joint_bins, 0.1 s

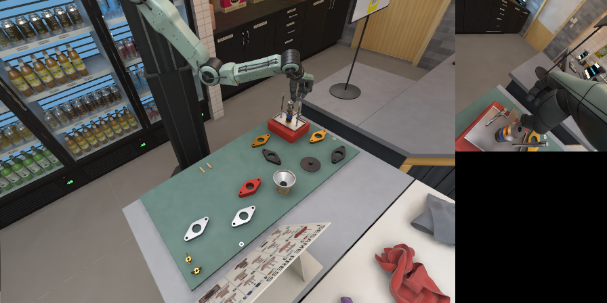R joints -57 29 78 32 -87 -59, 316 580 1041, 3 1 -100, -50 87 0, 35, tips 23 33 148, 31 87 150, 8 87 150, -13 48 79. Torso joints 829. Base. Camera 1157 55 1685, -68 12 -72, 27 96 -10

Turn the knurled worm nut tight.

130 126 132 128 126 127 90 128 128 128 128 128 128 128 128 128 128 128 128 128 128 128 128
